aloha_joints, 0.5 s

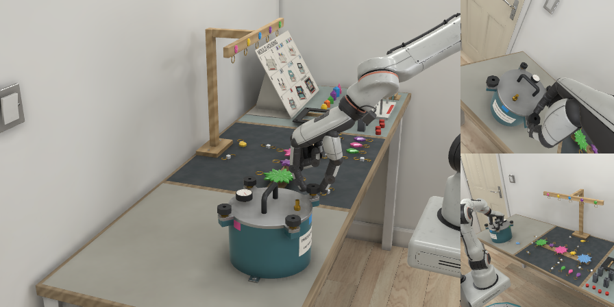R joints -49 -18 128 -43 48 40, 395 306 168, 0 1 -100, 97 26 0, 13, tips 21 42 176, 22 89 178, 9 64 89, -14 61 80, -31 60 73. Torso joints 374. Base. Camera -49 1576 790, 43 -82 -37, -89 -45 -3
[-0.861, -0.321, 2.242, -0.746, 0.843, 0.690, 0.10, 0.021, 0.042, 0.176, 0.022, 0.089, 0.178, 0.009, 0.064, 0.089, -0.014, 0.061, 0.080, -0.031, 0.060, 0.073, 0.374, 0.000, 0.000, 0.000]

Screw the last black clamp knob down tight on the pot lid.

[-0.998, -0.199, 2.137, -1.042, 1.226, 1.158, 0.00, 0.023, 0.059, 0.171, 0.024, 0.072, 0.172, 0.009, 0.064, 0.089, -0.014, 0.061, 0.080, -0.031, 0.060, 0.073, 0.374, 0.000, 0.000, 0.001]
